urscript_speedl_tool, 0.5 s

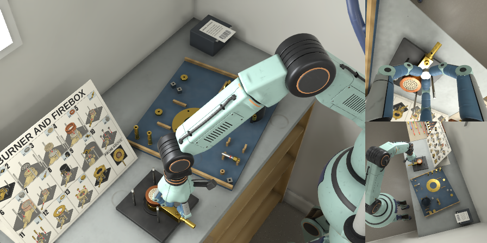R -19 1146 623, 0 100 0, -53 0 -85, 15, tips 0 -17 132, 14 7 132, -13 7 132. Base. Camera 1229, 0 78 62, 100 0 0

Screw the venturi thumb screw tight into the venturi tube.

speedl(in_tool([-0.001, 0.001, 0.005, 0.00, 0.00, 0.00]), a=5)
rq_move(254)
set_thumb([0.000, -0.002, 0.003])
set_index([0.002, 0.002, 0.000])
set_middle([-0.002, 0.002, 0.002])
set_base([0.000, 0.000, 0.000])
